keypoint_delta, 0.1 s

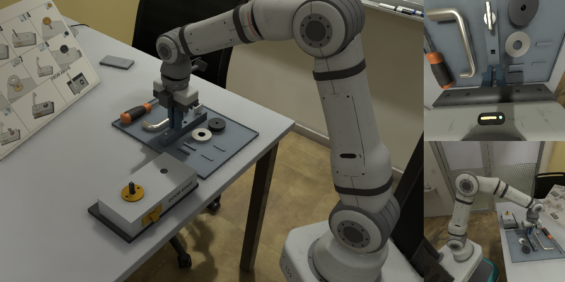R -60 644 868, 0 100 0, 79 1 -62, 7. Base. Camera 691, 3 62 78, 100 -5 0

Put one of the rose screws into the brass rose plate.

R500497500506500496494500504 B500500500
